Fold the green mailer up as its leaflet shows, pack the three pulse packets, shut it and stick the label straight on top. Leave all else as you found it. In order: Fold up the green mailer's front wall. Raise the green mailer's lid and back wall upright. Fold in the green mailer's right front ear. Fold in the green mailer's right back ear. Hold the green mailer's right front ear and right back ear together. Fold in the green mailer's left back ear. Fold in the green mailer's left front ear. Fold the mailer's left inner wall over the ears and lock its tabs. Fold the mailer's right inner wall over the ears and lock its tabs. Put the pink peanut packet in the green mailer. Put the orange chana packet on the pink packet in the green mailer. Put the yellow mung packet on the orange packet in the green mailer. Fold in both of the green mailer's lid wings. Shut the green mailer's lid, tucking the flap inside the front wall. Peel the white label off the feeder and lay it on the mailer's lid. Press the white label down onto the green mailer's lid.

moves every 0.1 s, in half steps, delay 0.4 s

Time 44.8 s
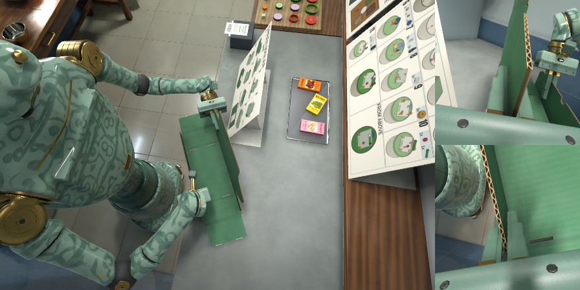C569 R470740292491594533596499528002e425698222 L495707345528494404404496472003e408716405

R485502480500510500500 L498516468501510502500 B504496522
R487502480499510502500 L498516470501510502500 B504496522
R487502480499510502500 L498516470501508502500 B504497521
R487502479500508500500 L498516472501508502500 B504497520
R489502482500508500500 L500516475501508503500 B503497519
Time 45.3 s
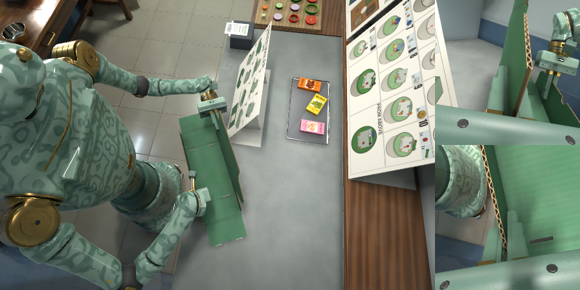C569 R470740292491594533596500528002e430698218 L495707346528494404404496472003e408716402

R489502484500508500500 L500516475501508503500 B503497519
R488502485500508500500 L498516476501508503500 B503497517
R490500486500508500500 L498516478501508503500 B503497516
R490500486500508500500 L498516478501506503500 B503497516
R493502486500506500500 L497516480501506503500 B503498515
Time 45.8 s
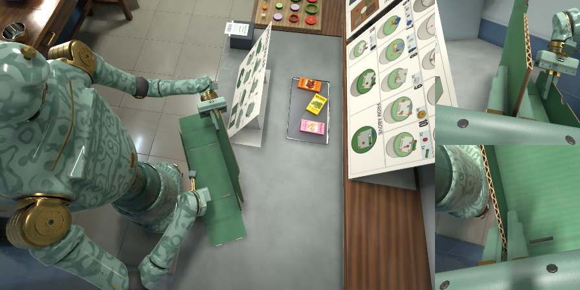C569 R470740292490594533596500528002e435697215 L495707346528494404404496472003e408715401

R494502489499506502500 L499516482501506503500 B502498513
R493500491500506500500 L500516485501506503500 B502498512
R493502491500506500500 L497516486 B502498511
R494502493 L499516487502504501500 B502498509
R496500494500504500500 L499516488502504501500 B501499508
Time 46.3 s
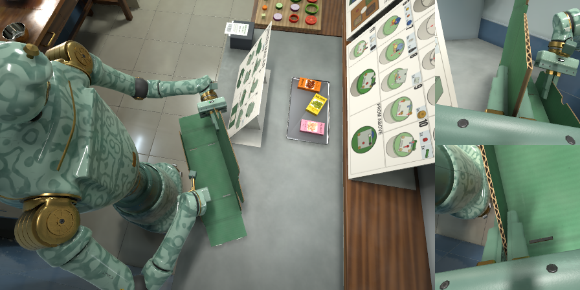C569 R470740292491594533596500528002e438696212 L495707346528494404404496472003e408715399

R498500495500504500500 L498516490501504503500 B501499507
R499500497 L497516492 B501499506
R499502497 L498516495501502503500 B501499505
R500502500500502500500 L498516495
B500500502
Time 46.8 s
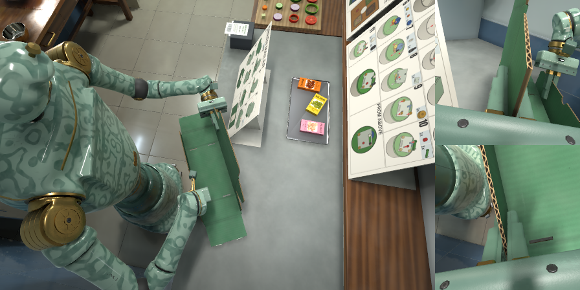C569 R470740292491594533596500528002e441695211 L495707346528494404404496472003e408714398

hold
R501500503
hold
hold
hold
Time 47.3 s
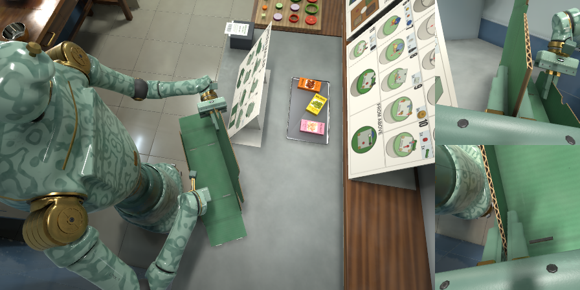C569 R470740292490594533596500528002e442695211 L495707346529494404404496472003e407714398

Re482524514
Re463552531
Re450566547
Re446568556
Re445566567
Re446560574
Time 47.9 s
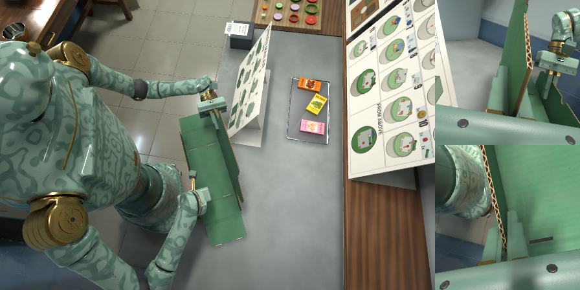C569 R470739292490594532596500528002e438699213 L495707346528494404404496472003e407714398

Re447552581
Re449546586
Re455538587
Re460530587
Re468520575
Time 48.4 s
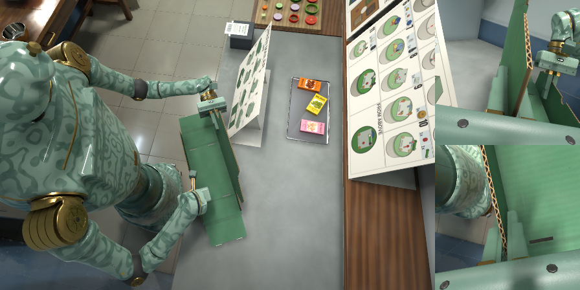C569 R470739292490594532596500528002e425715230 L495707346528494404404496472003e407714398

hold
hold
hold
R501502503500500500519
hold
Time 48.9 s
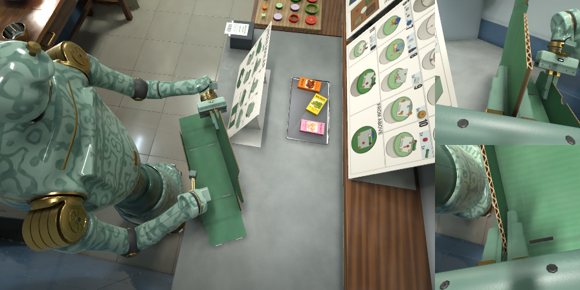C569 R470740292490594533596500528002e417721247 L495707346528494404404496472003e407714398

hold
hold
R505498494499500497511
R514496467494502486500e481504498
R520496441490502475511e468506493
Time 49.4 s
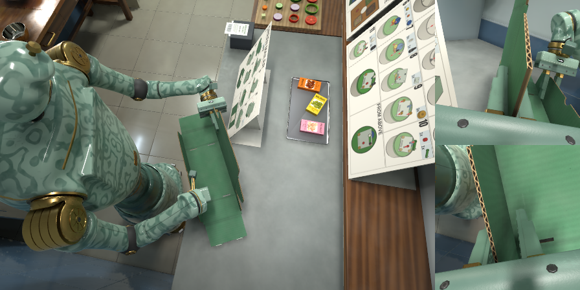C569 R470740292491594533596500528022e416721248 L495707346529494404404496472003e407714398

R523496431490502471500e461504488
R524494427490502471511e464500474
R525492426488502470500e467496457
R532490440488502474500e482496464
R552482476493502483500
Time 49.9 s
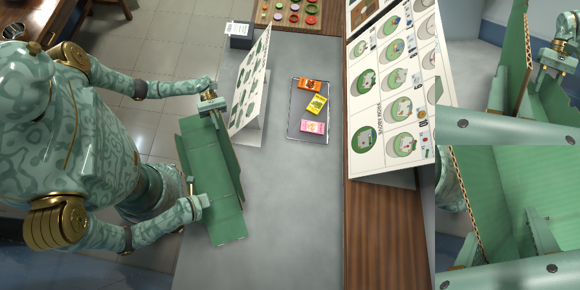C569 R473739282505596528595487527044e411722246 L495707346529494404404496471003e407714398

R563476517e570488489
R554472549500500500500e586482479
R533472565e575480483
R504474573e554484493 L498516499504502502500
R479482574e534488499
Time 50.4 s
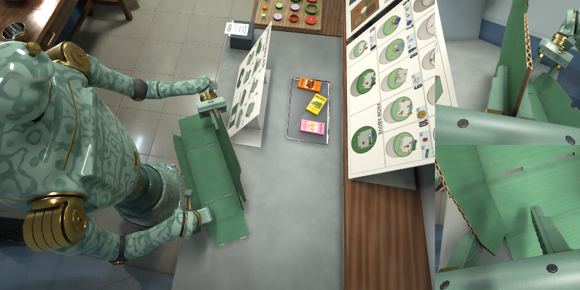C569 R484735272523595521592472527055e414720240 L495707346529494405404496471003e407715398

R457498566
R441512553
R431526537
R438530523
R464520509
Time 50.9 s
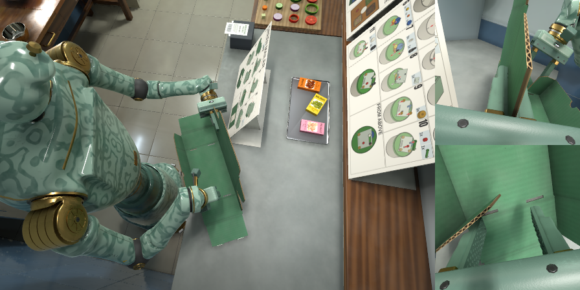C569 R484730290523595520592472527055e426717238 L495707346528494404404496472003e408714398

hold
hold
hold
R530486493
R562470481e552490508
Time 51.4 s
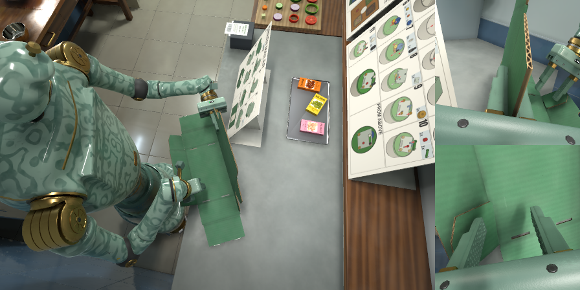C569 R472735295523595521592472527055e416720238 L495707346528494404404496472003e408714398

R572472466e555486498
R566482452499502502494e540484482
R551496445502506505500e524484474
R536506444505512512484e513486473
R527512449509520518500 L497516501
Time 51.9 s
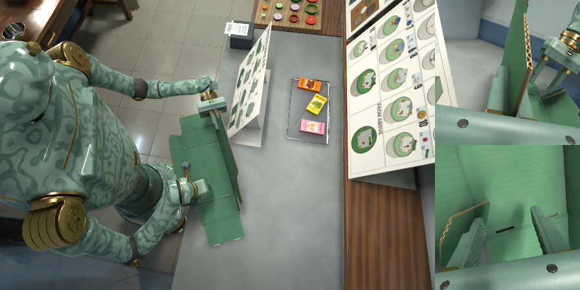C569 R482731292522595521592472527055e424718239 L495707346528494404404496472003e408714398

R520514454509526522490
R517516460510528525500
R517514460509528527492
R518512464509526527500
R520510468510528525495e521484484
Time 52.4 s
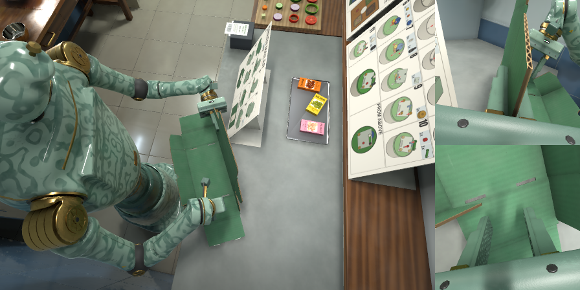C569 R491732278513596524598483513029e429714231 L495707346528494404404496472003e408714398

R523504476512528526500e525484490
R525502481512526526496
R528498483510526525500
R529498485510528525497
R529498485510528525500
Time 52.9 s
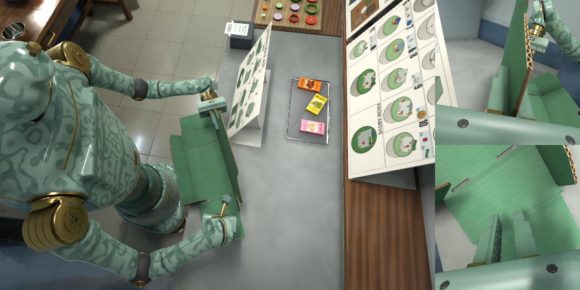C569 R496735269497595532599508487016e435709226 L495707346528494404404496472003e408714398

R527498486510526525500
R527498486510526525500
R528498487510528525492
R530500493510528525500
R531500500510528525500e533482518
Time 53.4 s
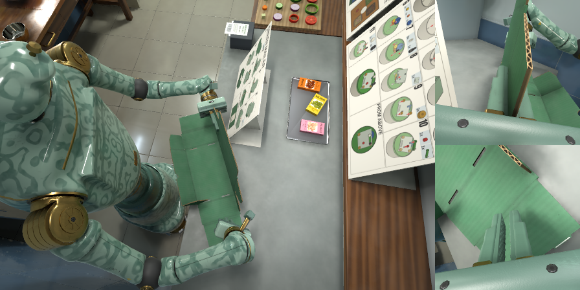C569 R503735265484588544588533466007e444703224 L495707346528494404404496472003e408714398

R533500510512526526500e536484526
R534502517510526525500
R534502521509528527500
R537502520509528527500
R537502520510528525500
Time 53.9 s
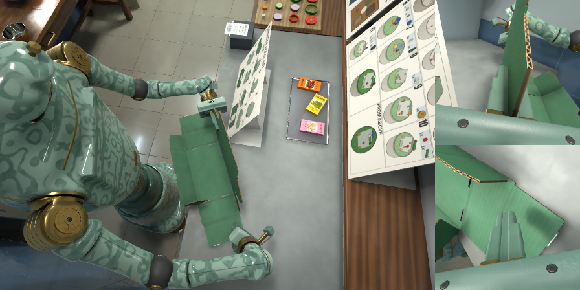C569 R511735264476578557567556451000e453697227 L495707346528494404404496472003e408714398

R536502522510528525500
R523504536509526522500
R507506550508524520500
R488508556507520517500
R475506552505516512500
